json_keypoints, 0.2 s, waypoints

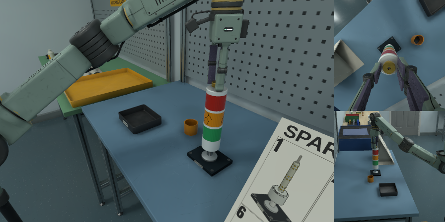R 798 -75 263, 0 0 -100, 37 93 0, 35. Base. Camera 536 -465 429, 27 83 -49, 95 -32 -2
{"arm": {"points": [797.7, -75.9, 383.3, 787.5, -100.9, 263.2, 807.6, -49.7, 263.4]}, "base": [0.0, 0.0, 0.000]}

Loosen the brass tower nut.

{"arm": {"points": [797.7, -75.6, 383.5, 790.0, -94.8, 263.4, 805.1, -55.5, 263.5]}, "base": [-0.1, 0.0, 0.000]}
